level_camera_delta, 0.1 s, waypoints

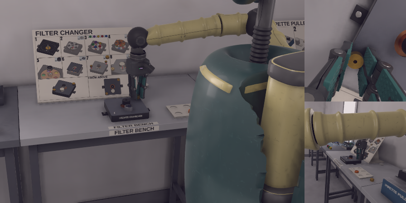R -34 666 1556, 0 100 0, -88 0 -48, 21. Base. Camera 717, 2 41 91, 100 -4 0

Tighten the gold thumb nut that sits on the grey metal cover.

R500500499500527500493 B500500500
